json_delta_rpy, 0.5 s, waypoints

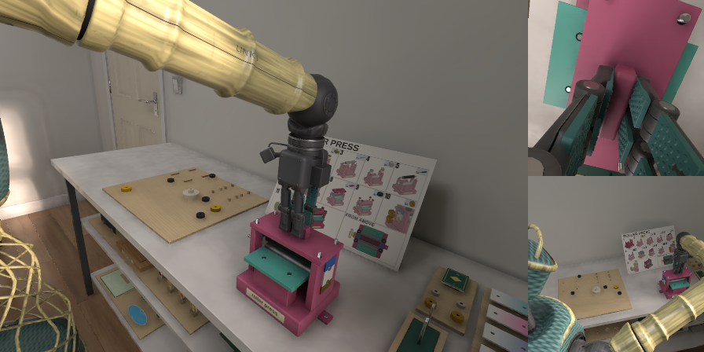R 852 -424 172, 0 0 -100, 86 51 0, 16. Base. Camera 634 -856 442, 30 89 -35, 95 -29 7

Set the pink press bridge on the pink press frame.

{"arm": {"position": {"x": -1.0, "y": -0.4, "z": -4.0}, "rotation": {"roll": -0.1, "pitch": -0.1, "yaw": 0.0}, "grip": 0.35}, "base": {"forward": 0.2, "left": 0.0, "turn_left": 0.0}}
